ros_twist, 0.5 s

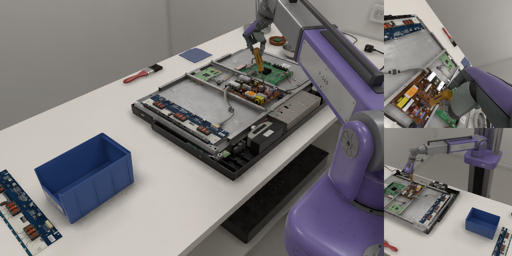R 647 -404 1045, -20 -21 -96, 98 1 -21, 2, tips 16 30 122, 16 63 122, 7 32 70, -8 29 64, -17 30 57. Camera -46 626 1596, 57 -56 -59, -71 -70 -2

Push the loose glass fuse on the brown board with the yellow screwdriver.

twist: {linear: {x: -0.002, y: 0.008, z: -0.002}, angular: {x: -0.04, y: -0.01, z: 0.01}}
gripper: {position: 0.000}
thumb: {thumb_x: 0.000, thumb_y: 0.000, thumb_z: 0.000}
index: {index_x: 0.000, index_y: 0.000, index_z: 0.000}
middle: {middle_x: 0.000, middle_y: 0.000, middle_z: 0.000}
ring: {ring_x: 0.000, ring_y: 0.000, ring_z: 0.000}
little: {little_x: 0.000, little_y: 0.000, little_z: 0.000}
